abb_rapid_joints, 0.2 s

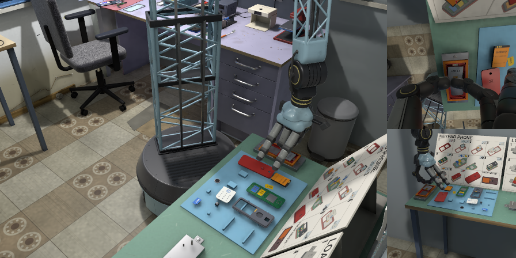R joints -20 69 -4 98 18 14 63, 658 179 50, -1 0 -100, 47 -88 -1, 0, tips 0 -13 158, 30 122 159, 0 7 160, -30 123 159. Torso joints 789. Camera 1421 -356 798, -77 20 -61, 26 97 0
MoveAbsJ [-19.9,69.2,-4.2,98.0,17.7,14.0,63.1], vmax, fine, tool0;
g_MoveTo 0.0;
Set_thumb [0.0,-13.3,158.3];
Set_index [30.3,122.4,159.1];
Set_middle [0.0,7.4,160.5];
Set_ring [-30.3,122.5,159.0];
Set_torso [789.0];

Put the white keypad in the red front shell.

MoveAbsJ [-20.9,69.3,-5.3,98.0,22.3,14.3,68.8], vmax, fine, tool0;
Set_thumb [0.0,-12.5,157.7];
Set_index [30.3,122.3,159.3];
Set_middle [0.0,6.2,160.0];
Set_ring [-30.3,122.5,159.2];
